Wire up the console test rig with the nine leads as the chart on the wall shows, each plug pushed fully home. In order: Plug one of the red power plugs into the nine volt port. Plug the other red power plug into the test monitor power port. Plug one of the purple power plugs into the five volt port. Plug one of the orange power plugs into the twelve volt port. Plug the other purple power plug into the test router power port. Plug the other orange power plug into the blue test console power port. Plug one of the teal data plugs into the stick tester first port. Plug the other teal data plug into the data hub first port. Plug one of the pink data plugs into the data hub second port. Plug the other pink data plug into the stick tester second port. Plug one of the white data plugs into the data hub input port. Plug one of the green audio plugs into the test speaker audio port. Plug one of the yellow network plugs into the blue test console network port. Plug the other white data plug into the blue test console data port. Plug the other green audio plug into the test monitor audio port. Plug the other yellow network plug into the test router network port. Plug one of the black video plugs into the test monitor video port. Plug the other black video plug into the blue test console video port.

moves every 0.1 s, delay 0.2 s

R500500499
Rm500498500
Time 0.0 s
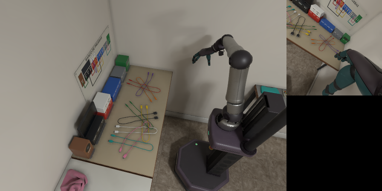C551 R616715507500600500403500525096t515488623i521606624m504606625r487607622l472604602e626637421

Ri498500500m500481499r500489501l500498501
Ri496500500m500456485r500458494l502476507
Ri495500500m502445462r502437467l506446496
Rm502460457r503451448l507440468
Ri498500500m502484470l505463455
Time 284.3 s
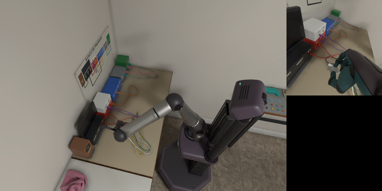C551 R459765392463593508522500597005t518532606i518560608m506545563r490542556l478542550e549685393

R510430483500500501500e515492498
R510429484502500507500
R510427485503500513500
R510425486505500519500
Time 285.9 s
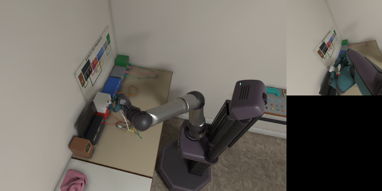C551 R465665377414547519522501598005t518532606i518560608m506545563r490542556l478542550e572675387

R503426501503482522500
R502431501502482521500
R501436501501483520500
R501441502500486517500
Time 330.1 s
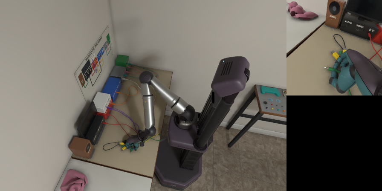C551 R483804372488593464404498527000t518535606i519555607m506543572r490540564l479539557e511700451

Rt501504499i501496499m500500497r500500497l500500498
Rt500505498i501495498m500500497r500500497l500500498
Rt500506498m500500497l500500498
Rt500507497i501494497m500500497r500501498l500501498
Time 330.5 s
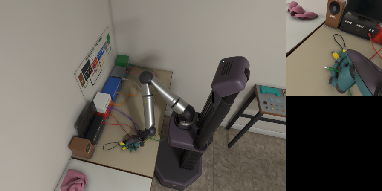C551 R483804373488593464404498527000t518535606i519555607m507544568r490540560l479540555e511700452

Rt500508497i501493497m500500497r500501498l500501498
Ri501493496m500501498
Rm500501498r500501499l500501499
Rl500501499
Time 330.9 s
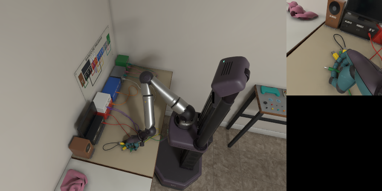C551 R484804373488593464404498527000t518535606i519554607m507544564r490541558l478541552e511700452

Rm500501499r499501499
R501498499
R502494495
R504488487r500501499
R507483471t500506497i501494497
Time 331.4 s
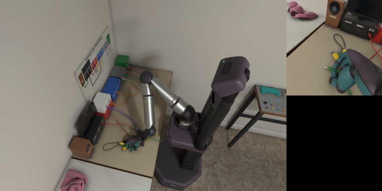C551 R484804373489593464404499527000t518535606i519555607m507545563r490542556l478542551e511700452

R510482456t500503498i501496498r500501500
R507482442m500499501r500500501l501499501
R500483437m500499502
R480485446r500500501
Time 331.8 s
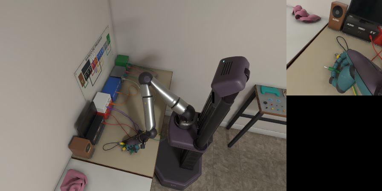C551 R485800365488593464404498527000t518535606i519555608m507545563r490543556l478542551e509697445

R459487462
R443490482500501500500t500504498l500500501
R438493497500504500500t500505498
R448496505500510500500i501495498m500500499l500501500
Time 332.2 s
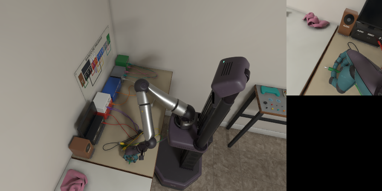C551 R481796347488593464404498527000t518535606i519555608m507544564r490542557l479541552e504698431

R462497507500517500500t501506497i501494497r500500499
R474498507500523501500t501507497i501493496m500501499l500500499
R479499507500525501500l500500499
R481499508500526501500t500506498i501494497r500501499
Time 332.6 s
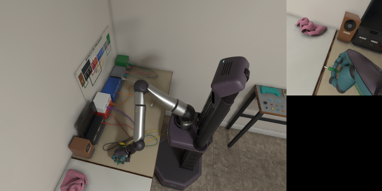C551 R463794347486593466406499535000t518535606i519554608m507544564r490543557l478542552e503698430

R481499508500526500500t500504499i501496498e491511480
R481499508500526500500m500500501r500500501l501500501e491512480
R482500508500527500500t500504498m500499501e491513480
R482499509500527500500m500499501l501499501e492512480
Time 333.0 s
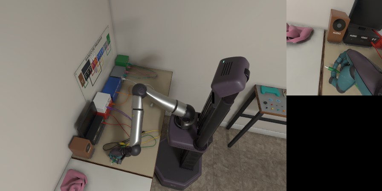C551 R455794349476593471420499560000t518535607i519554608m507545563r490543556l478542551e500701424

R482500509500526500500e492513480
R482500510500526500500e492515481
R482500511500526500500
R483500510500526500500
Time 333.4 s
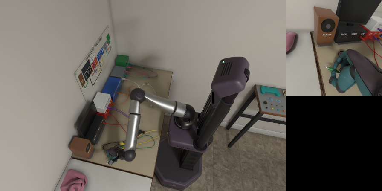C551 R449794352469593479441499581000t518535607i519554608m507544564r490543557l479541552e498705417

R482500510500526500500
R482500510500526500500
R482500510500526500500
R482500510500526501500e494520480
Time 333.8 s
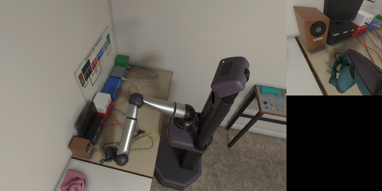C551 R443794355465593488467499594000t518535607i519554608m507544564r490543558l479541552e496709411

R482501509500526501500e494523479
R481501509500526500500
R481501508500525500500
R479501508500520500500
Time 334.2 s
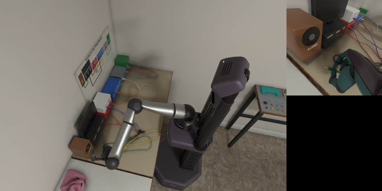C551 R436795359463593499496499600000t518535607i519554608m507544564r490543558l479541552e494715405

R478501508500515501500
R483501507t500505498i500495497
hold
Rr500500499
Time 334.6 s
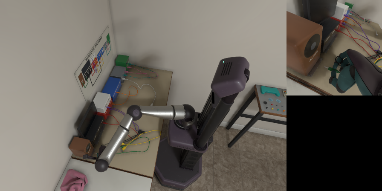C551 R429796361464593508520499598000t518535607i519554608m507544564r490543558l479541552e493721398

Rt500504498i501496498
hold
Rr500500501
hold
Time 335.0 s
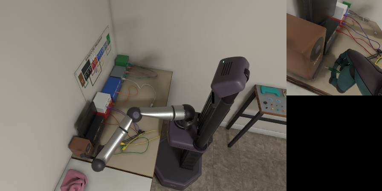C551 R427796362464593509523499597000t518535607i519554608m507544564r490543557l479541552e493723396

R498498501499501499500
R493498502
R489497504499502498500
R487497505499502498500
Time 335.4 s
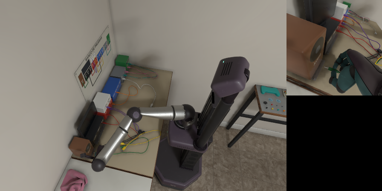C551 R426796362464593509523500597000t518535607i519555609m507544564r490542558l479541552e493723396

R488497505500502498500
R490498504
R493499503
R496499502
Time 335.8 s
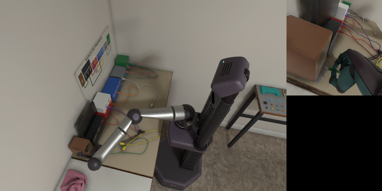C551 R422795363466594509525500597000t518535607i519555609m507544564r490543558l479541552e493725394

R498499502
hold
hold
hold
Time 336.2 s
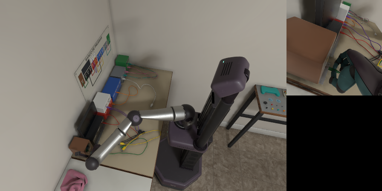C551 R420795364467594509526499597000t518535607i519555609m507544564r490543558l479541552e493726392

Rt501506497i501494496m500500501l500500501
Rt502512493i502488492m500500502r500499501
R500499501t503520488i504482486m500500501
Rt504526481i506476479m500500499r500500499l500500499
R499499501t505529478i506474476l500501499
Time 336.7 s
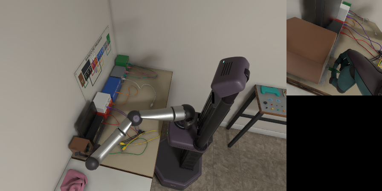C551 R420795364467594509526499597000t517535606i519554608m507544565r490542558l478541553e493726392

R498499502500501500500t505530477i507473475m500501498r499501498l500501498
R497499503t505529477i507473474
R496499504500502500500r500501499
R495498505
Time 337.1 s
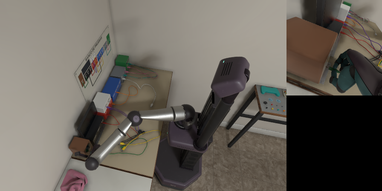C551 R420795364467594509525499597000t517537606i519555609m507545564r490542557l478542552e493727392

R494498505500502500500
R495498505500502500500
R494498505
R493498506500503501500
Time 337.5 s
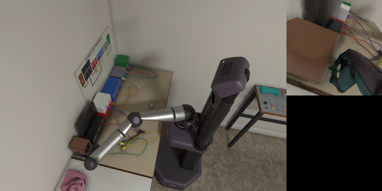C551 R419795364467594510527499596000t517537606i519555609m507545564r490543556l478542551e493728390

R492498506t506527478i508472473m500500499r500500499
R492498507
R492498506500502500500
R494498506
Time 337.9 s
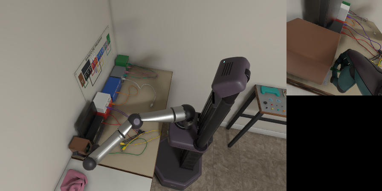C551 R417795364467594510529500596000t516538606i518556609m507545563r490543556l478542551e494729388

hold
R495498506500501501500
hold
hold
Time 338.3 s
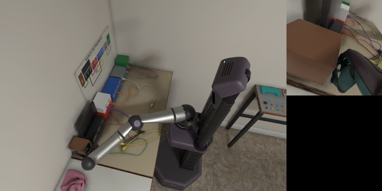C551 R417795364468594511530499595000t515538606i518556609m507545563r490543556l478542551e494731386

hold
R498498503500498501500
R501499501500495501500t506522484i506476481e497496509
R501499500t502508496i502491495
Rt500499500i500501500
Rt500497500i500503500
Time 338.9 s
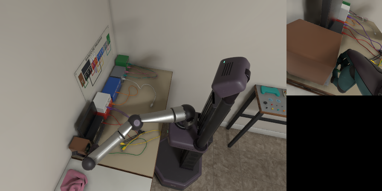C551 R417795364467594510528499596000t515538606i518556609m507545563r490543556l478542551e494730388

Rt500495500i499505500
Rt502491500i499508499m500499505r500498504l500498504
Rt502494501m500498507r500499504l500499503
Rt502497501i500503499m500498507r500498507l501498506
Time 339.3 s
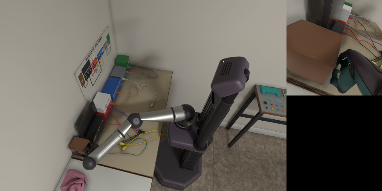C551 R416795364466594509526500597002t515535606i518559609m507545563r490543556l478542551e493729389

R503497501t501500500i500500499m500500506r500500504l501500503
R506488500t501501500i500499500m500500504r500500503l500500503
R510478499t500498500i499502500m500501503r500500502l500500502
R510468499i500502500l500499503
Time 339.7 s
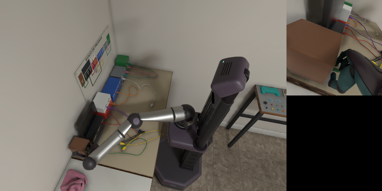C551 R416795364466594509526500597009t517530606i518565608m507543571r490541563l479539557e493729389

R509465499r500500502l500500501
R506473500t500499500r500499501l501500501
Rr500499501
hold
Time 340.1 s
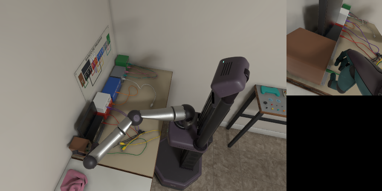C551 R419787363466594509526500597012t517528606i517566608m507544574r490541565l478539559e494723392

hold
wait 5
R501498501
Re500505501
hold
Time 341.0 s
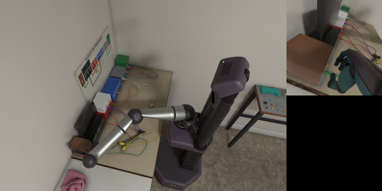C551 R420784363466594509526500597013t517528606i518566608m507544574r490540566l479539560e494721392

Re500508500
Re501508499
R502498501e502510499
Re503511498
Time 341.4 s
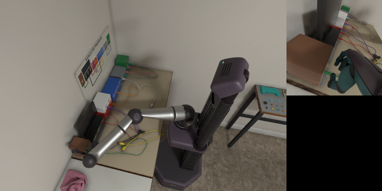C551 R419784363466594509526500597013t517528606i518566608m507544574r490540566l479539560e494722392

Re503513498
Re503515497
Re503516497
Re504517496
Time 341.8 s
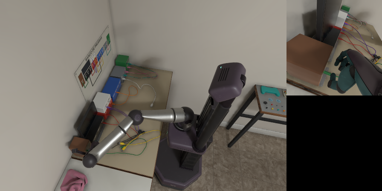C551 R420783364467594509526500597013t517528606i518566608m507544574r490540566l479539560e495725392

Re504518495
Re504519495
Re504519494
R501499501e504520494
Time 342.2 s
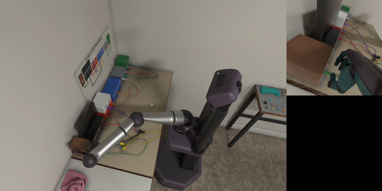C551 R420783364466594509526500597013t517528606i518566608m507544574r490540566l479539560e496730392

Re504520493
Re504520493
Re504519492
Re504518492
